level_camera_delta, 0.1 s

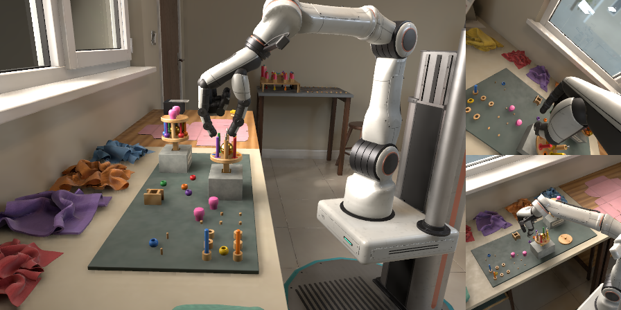R -22 198 839, 0 100 1, -100 0 -5, 11, tips 21 43 176, 22 90 178, 9 62 105, -14 57 93, -30 55 84. Base. Camera 410, 0 30 95, 100 -1 0

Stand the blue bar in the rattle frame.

R494513449499502500497t500501501i500497501m499500500r500500501l500500501 B500500500
